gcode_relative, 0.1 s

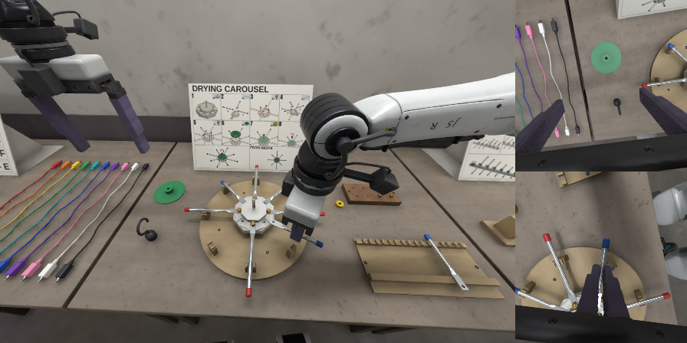R 330 -109 867, 0 -1 -100, -84 54 0, 7. L 492 289 1007, 0 0 -100, -11 -99 0, 128. Base. Camera 153 -6 1225, 73 -6 -68, -8 -100 0

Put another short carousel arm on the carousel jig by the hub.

T1 G91 G1 X1.7 Y8.1 Z-1.4 A0.0 B0.1 C-3.7 S0.4
